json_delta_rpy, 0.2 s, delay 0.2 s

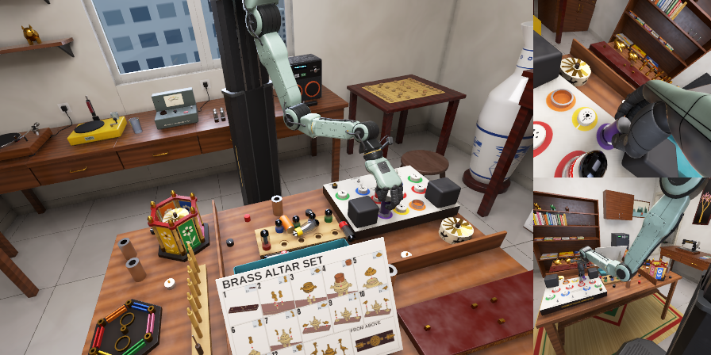R 716 44 120, 2 2 -100, 96 -28 1, 25, tips 18 34 148, 31 77 149, 9 78 149, -13 51 67. Base. Camera 1174 -711 818, -71 42 -56, 56 82 -10

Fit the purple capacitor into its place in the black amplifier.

{"arm": {"position": {"x": -0.3, "y": -0.3, "z": 0.2}, "grip": 0.08}}
